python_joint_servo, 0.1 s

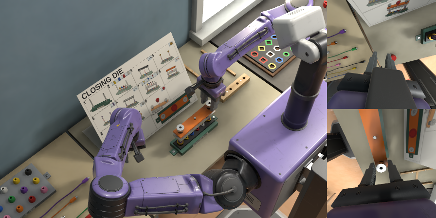R joints 97 37 74 118 -64 -91 -161, 400 -80 129, 0 0 -100, 100 -3 0, 36. L joints 126 59 39 120 -61 -78 44, 429 263 132, 0 0 -100, -50 -87 0, 26. Torso joints 700. Base. Camera -234 704 1496, 43 -39 -81, -69 -72 -2
right.servo_j([1.687, 0.638, 1.284, 2.061, -1.118, -1.594, -2.802])
right.gripper.move(0.036)
left.servo_j([2.208, 1.032, 0.685, 2.102, -1.065, -1.353, 0.761])
left.gripper.move(0.026)
torso.move(0.700)
base.move(0.000, 0.000, 0.000)

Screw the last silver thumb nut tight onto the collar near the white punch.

right.servo_j([1.686, 0.639, 1.286, 2.060, -1.115, -1.597, -2.820])
